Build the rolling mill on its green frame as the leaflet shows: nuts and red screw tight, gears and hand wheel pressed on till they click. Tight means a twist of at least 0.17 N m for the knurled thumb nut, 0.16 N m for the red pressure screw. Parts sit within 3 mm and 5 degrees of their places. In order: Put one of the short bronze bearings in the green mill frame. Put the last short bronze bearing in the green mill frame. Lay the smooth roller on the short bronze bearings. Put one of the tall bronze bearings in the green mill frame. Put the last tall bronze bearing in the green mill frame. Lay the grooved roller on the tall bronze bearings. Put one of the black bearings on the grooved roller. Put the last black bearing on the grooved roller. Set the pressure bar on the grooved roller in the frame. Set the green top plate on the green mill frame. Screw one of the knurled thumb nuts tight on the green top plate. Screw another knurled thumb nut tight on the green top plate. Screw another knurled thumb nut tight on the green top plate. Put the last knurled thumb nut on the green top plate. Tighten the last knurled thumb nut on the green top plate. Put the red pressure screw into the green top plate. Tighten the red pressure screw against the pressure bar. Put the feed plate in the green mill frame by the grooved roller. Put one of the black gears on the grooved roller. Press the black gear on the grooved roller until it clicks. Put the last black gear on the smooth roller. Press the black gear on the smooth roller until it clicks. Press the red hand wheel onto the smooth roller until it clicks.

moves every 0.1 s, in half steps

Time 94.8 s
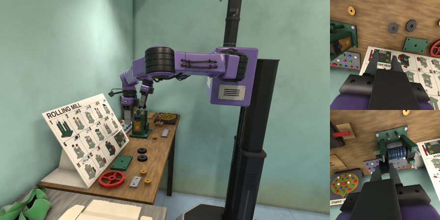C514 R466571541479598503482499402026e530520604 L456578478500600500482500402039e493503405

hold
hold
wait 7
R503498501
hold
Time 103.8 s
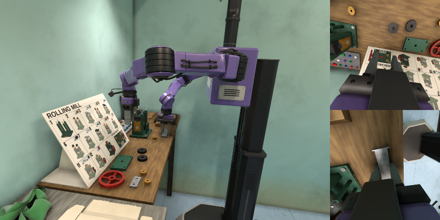C514 R504613532500600500599500483030e535530604 L456578478500600500482500402039e493503405

R496462500
R482430498
R465408499
R447390497
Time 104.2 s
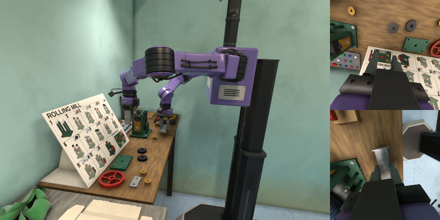C514 R501603532500600500599500483030e534526605 L456578478500600500482500402039e493503405

R432384497e474450495
R423380496
R419380496
R419380496
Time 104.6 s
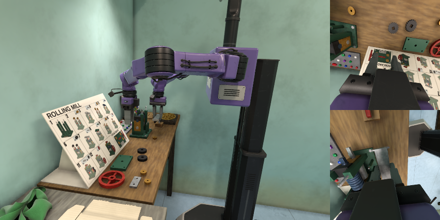C514 R489585531500600500599500483030e530518604 L456578478500600500482500402039e493503405

R419380496
R419380496
R418384494500502500500
R413404494
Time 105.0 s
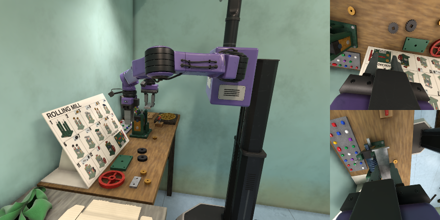C514 R478569531501600500599499483030e524508600 L456578478500600500482500402039e493503405

R412436494
R425488495
R445532496
R470560499e491538484
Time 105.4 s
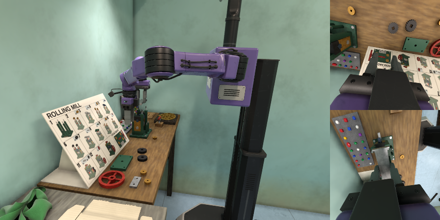C514 R465565530501600500598499482030e519505593 L456578478500600500482500402039e493503405

R485568500
R496562501
R500554500
R502536499
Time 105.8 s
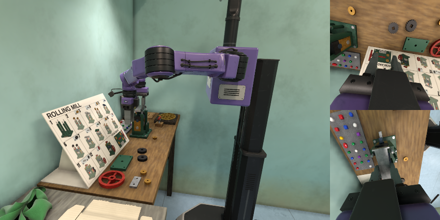C514 R463574530501600500598499482030e519511592 L456578478500600500482500402039e493502405

hold
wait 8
R502496499
hold
R502500499501500502500
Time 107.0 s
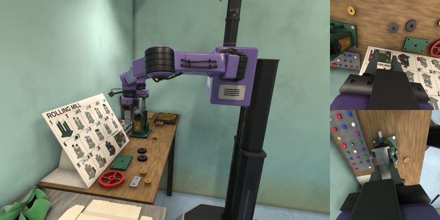C514 R464576530501600500598499482030e519512592 L456578478500600500482500402039e493502405

R502502499
R502504499
R500506500
R500506500
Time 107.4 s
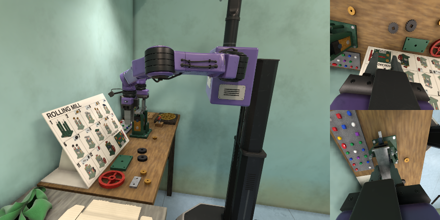C514 R464577530500600500598500482030e519512592 L456578478500600500482500402039e493502405

R500508500
R502510499
R500512500
R500512500
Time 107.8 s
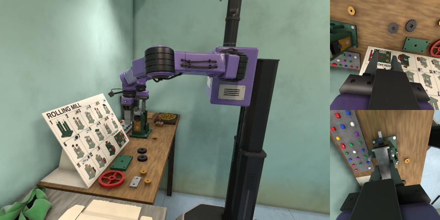C514 R464579530500600500598500482030e519513592 L456578478500600500482500402039e493502405

R500512500
hold
R500506500
hold
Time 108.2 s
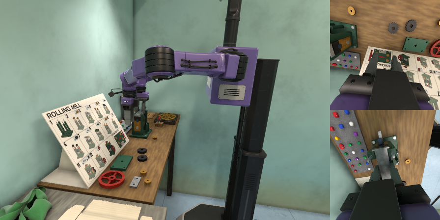C514 R464581530500600500598500482030e519514592 L456578478500600500482500402039e493502405

hold
hold
hold
R500500500500500500510
R500496500500500500507 L501502497500498500505
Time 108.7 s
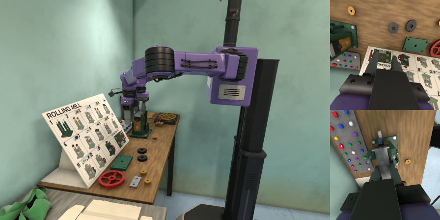C514 R464581530500600500598500483035e519514591 L456578478500600500482500402039e493502405

R500480500 L501508487500484500500
R503462501 L500516472500468500512
R505432502500498500500 L497524456500446500500
R514414507500492500500 L496530441500430500506e517508461
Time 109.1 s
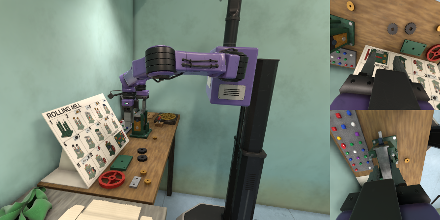C514 R464576530500600500598500483037e519512592 L456580475500600500496500400051e493502403

R542418524500474500500 L497536434500418500500
R573438548500454500500 L500540429500414500505
R599458566500438500500 L500540429500412500500
R612470576499430498503e589474594 L500540429500412500505
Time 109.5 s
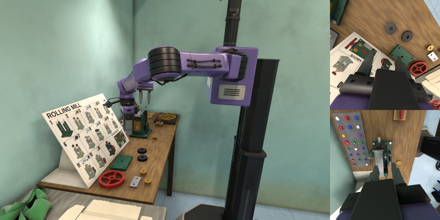C514 R472565535499600500600501502037e525505601 L456586464500600500540500408062e497503396

R620474579499426498500e598482588 L498540430500410500500
R622476579501424497500 L497540428500410500503
R619476577501426497500 L496540426500410500500
R615478573501428497500 L496540426500412500504e523510467
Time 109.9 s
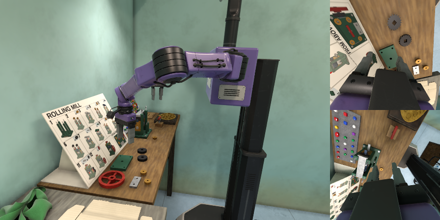C514 R490561548499600499591501541040e541502615 L455593453500600500578500438070e500504391

R598482562501440497500 L497544428500412500500e522514470
R577488547501454497500 L499548432499416498500e521514472
R546494529501470497500 L498554447500436500500e513516484
L499556464500458500500e503518497
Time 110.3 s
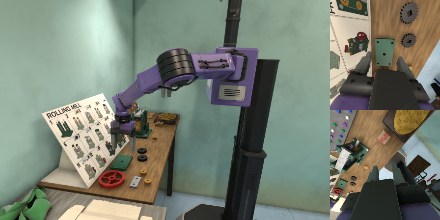C514 R504558556499600499577501564040e556501622 L455600443500600500598500478074e504506386

R509500505 L499544481e502518499
hold
R501500502500500500500
hold
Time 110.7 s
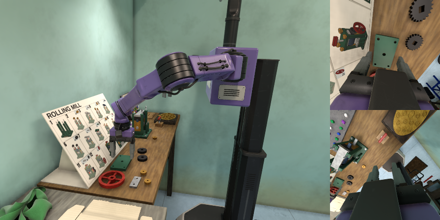C514 R504558557500600500574500567040e557500622 L455605441500600500599500487074e504508386

L500500500
hold
R500500500
hold
hold
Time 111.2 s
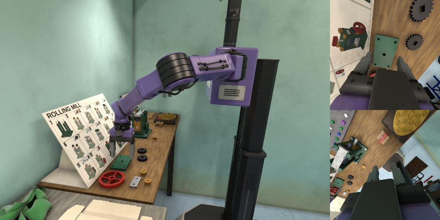C514 R504558557500600500575500567040e557500622 L455605441500600500599500487074e504508386

L500508500500500500497
L497518499
L497528497
L497532499499500498500
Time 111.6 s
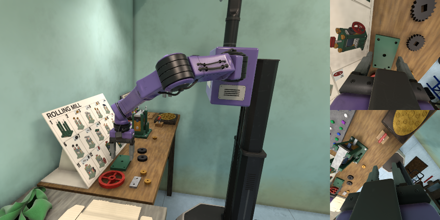C514 R505558557500600500575500567040e557500622 L455607440500600500599500487071e503509387

L497532499
L498530501
L500522500500500500497
L498512501500500500497
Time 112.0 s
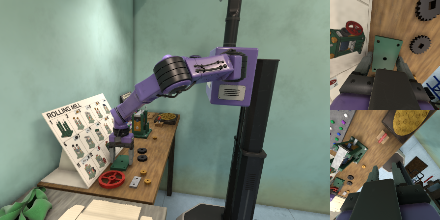C514 R504558557500600500575500567040e557500622 L454612440501600500599499487071e502511389

L498504501501500502497
hold
hold
L500500500500500500484
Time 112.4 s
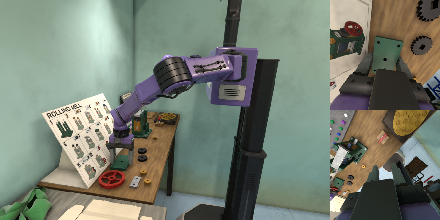C514 R504558557500600500575500567040e557500622 L454613440500600500599500487068e502511389

hold
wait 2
L500482500
L501464504
L503440525
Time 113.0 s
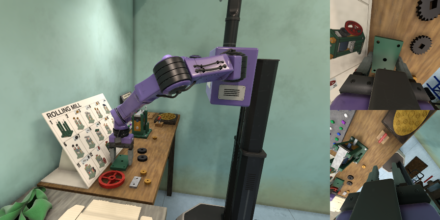C514 R504558557500600500575500567040e557500622 L454612440500600500599500487066e502510389

L507422549e496468501
L513412581e484468519
L515410608e472468539
L518410626500502500500e464468555
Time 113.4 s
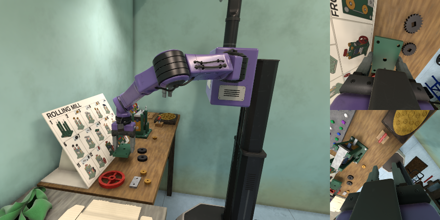C514 R504558557500600500575500567040e557501622 L455600450500600500599500487066e500506391

L518412633e459462570
L518414633e461458576
L521414634500502500500e462460584
L521414634
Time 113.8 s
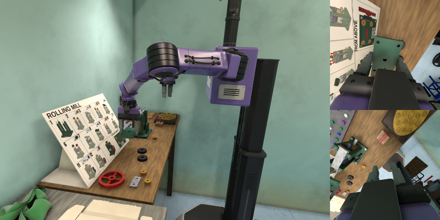C514 R504559557500600500575500567040e557500622 L458587471500600500599500487066e494500402

L521412634500502500500
L518414633
L520416632e482464600
L519416634501502502500
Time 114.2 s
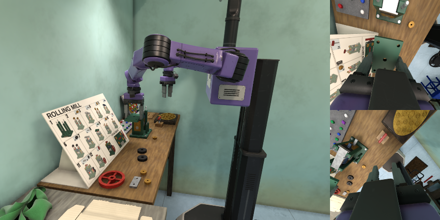C514 R504558557500600500575500567040e557500622 L461574491500600499599499486066e490493417

L520420636503504501500
L515434640e498480619
L512454644e504494630
L508482639500502500500e510514634
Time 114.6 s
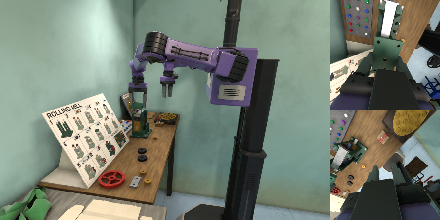C514 R504558557500600500575500567040e557500622 L463564513500600500599500484066e489490435

L504506623e515528623
L502526585
L500534548
L500528517
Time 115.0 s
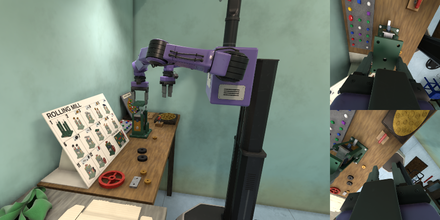C514 R504558557500600500575500567040e557500622 L464565529501600499599499484066e491494452

hold
L499506498
hold
hold
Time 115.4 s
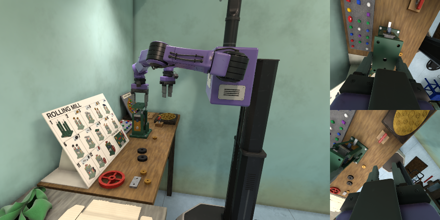C514 R504558557500600500575500567040e557500622 L463569530500600500599500484066e491495453

L502496499
hold
hold
hold
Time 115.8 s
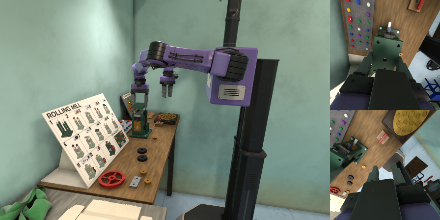C514 R504558557500600500575500567040e557500622 L463569530500600500599500484066e491495453

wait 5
L502494499
hold
hold
L502496499
L503498497503502501500
L505500496
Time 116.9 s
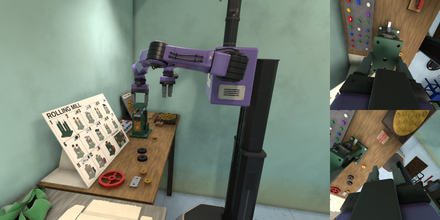C514 R504558557500600500575500567040e557500622 L464569530500600500599500483066e491495452

L503500497
L503500497
L502502499
L502504499
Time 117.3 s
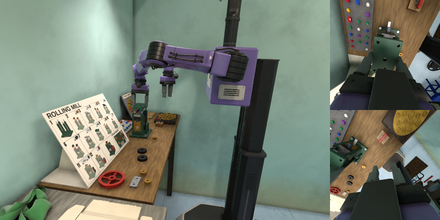C514 R504558557500600500575500567040e557500622 L464570529500600501598500483066e491495451

L502506499
L502506499
L502508499
L502510499
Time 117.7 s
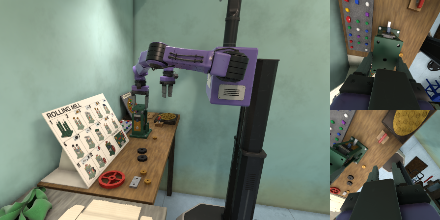C514 R504558557500600500575500567040e557500622 L464572529500600501598500483066e491496452

L500510500
L500512500
L500512500
L502512499
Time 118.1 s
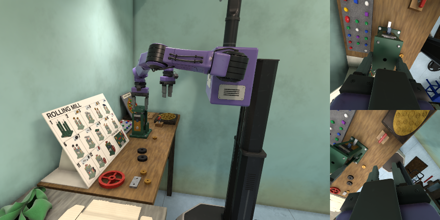C514 R504558557500600500575500567040e557500622 L464574530500600501598500483066e491497452

L502510499
L502510499
L502510499
L502508499
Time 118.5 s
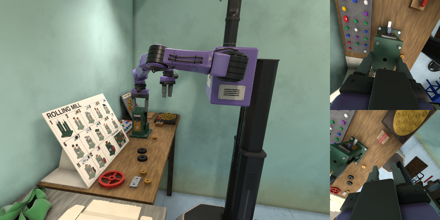C514 R504558557500600500575500567040e557500622 L464576529500600501598500483066e491499452

hold
hold
hold
L502500499502500499510
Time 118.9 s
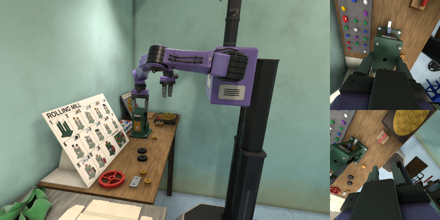C514 R504558557500600500575500567040e557500622 L464577529500600500598500483066e491499453

L502496499502500499507
L502478499
L503458497500498500495e498484490
L519440484500484500500
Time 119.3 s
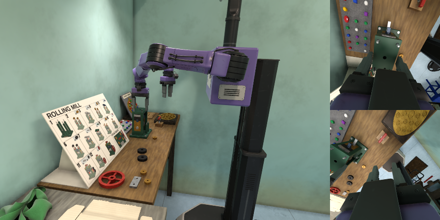C514 R504558557500600500575500567040e557500622 L464573529500600501599500483068e491498452

L542432466500468500493
L568440443500446500500
L586460429499430498493
L591492425499418498500e507432437
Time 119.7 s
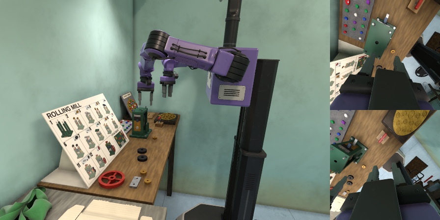C514 R505558557500600500575501567040e557500622 L474565521499600502599501511054e490487443

L583524433499412498495e509450451
L567562447499412496500e504478477
L549594461499412496495e501498502
L534618471499412496500e496520523
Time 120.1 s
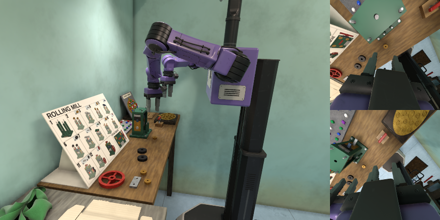C514 R505558557500600500575500567040e557500622 L484574513499600501583500555044e491481437

L526632479499412498495e495532536
L521638483499416498500e494544543
L518634486500424500500e494552545
L513616489500444500500
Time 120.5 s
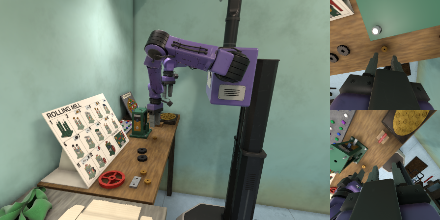C514 R504558557500600500575500567040e557500622 L487595511500600500551500586039e490487444

L508590493500466500500
L503556497
hold
hold
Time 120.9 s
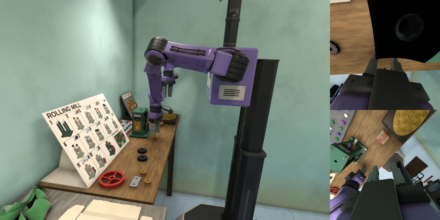C514 R504558557500600500575500567040e557500622 L488604510500600500542500591039e490493448

hold
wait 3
L500510500
L497520499
L497530499
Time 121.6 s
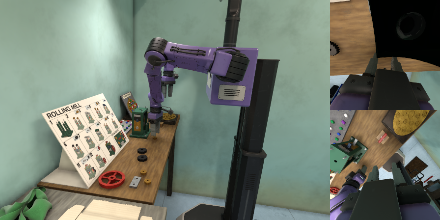C514 R505558557500600500575500567040e557500622 L488606510500600500542500591039e490494448

L497534499
L500536500e499526509
L500534500e499528509
Le499520503
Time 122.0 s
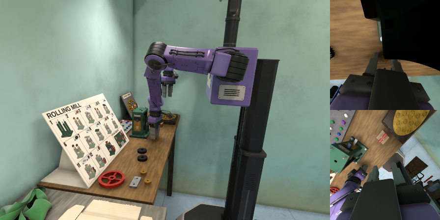C514 R504558557500600500575500567040e557500622 L488611510500600500542500591039e490498450

L500512500
hold
hold
hold
L500500500500498500472
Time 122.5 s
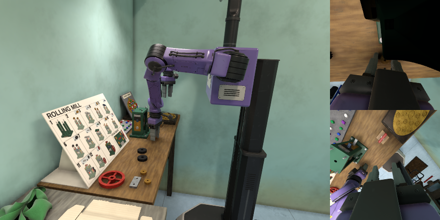C514 R504558557500600500575500567040e557500622 L488613510500600500542500591039e490499450

hold
hold
hold
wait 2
L500482500
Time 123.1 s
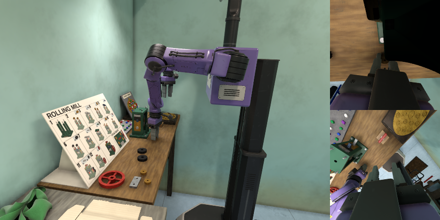C514 R504558557500600500575500567040e557500622 L488613510500600500541500591024e490499450

L498458501
L493426503500496500500e501450480
L487398505500492500500e503438475
L480378508500486500500e507428469
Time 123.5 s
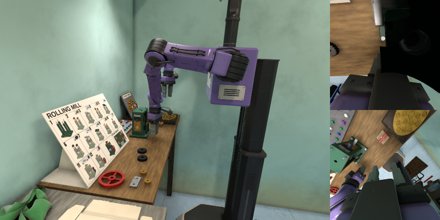C514 R504558557500600500575500567040e557500622 L487604511500600501540500592024e490493447

L471366509500484500500e512422470
L468360513500482500500e516422470
L467358513500480500500e517428474
L463360515499480498500e520434475
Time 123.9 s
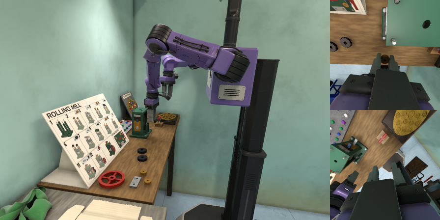C514 R504558557500600500575500567040e557500622 L482583512499600501531499595024e492481443

L455368516499478498500e520446486
L436404523499480498500e512474504
L421446529500482500500e502504521
L431492526500488500500
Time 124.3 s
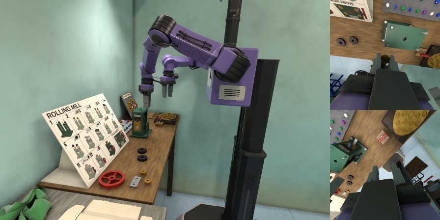C514 R505558557500600500575500567040e557500622 L474566515500600501520499598024e494475442

L455520516500492500500
L477524507
hold
hold
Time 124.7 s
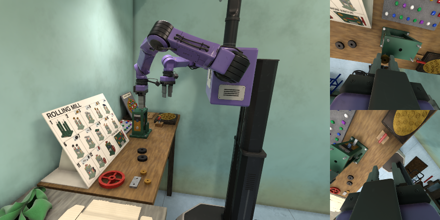C514 R504558557500600500575500567040e557500622 L468568517501600500517500599024e493479445

L502502499
hold
hold
L500500500
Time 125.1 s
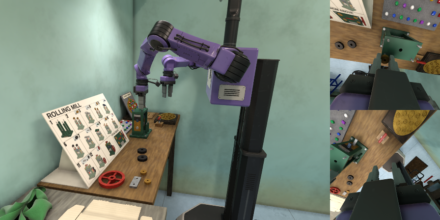C514 R504558557500600500575500567040e557500622 L468569517500600501517499599024e493479445

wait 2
L500500500
L498502501
L498504501501502502500
L500504500
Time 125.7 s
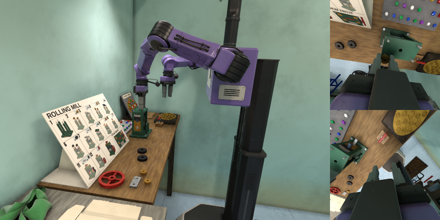C514 R504558557500600500575500567040e557500622 L468569518500600501517499599024e493479445

L500506500
L500506500
L500508500
L500508500
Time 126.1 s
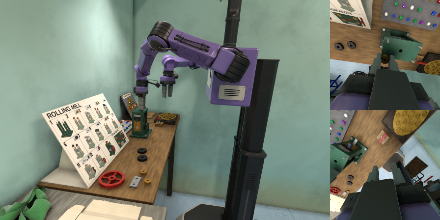C514 R505558557500600500575500567040e557500622 L468570518499600501518499598024e493479445

L500510500
L500514500
L500514500
L500512500
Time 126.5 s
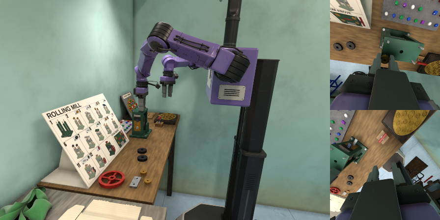C514 R504558557500600500575500567040e557500622 L468572518499600501518499598024e493480446

L500510500
hold
hold
hold
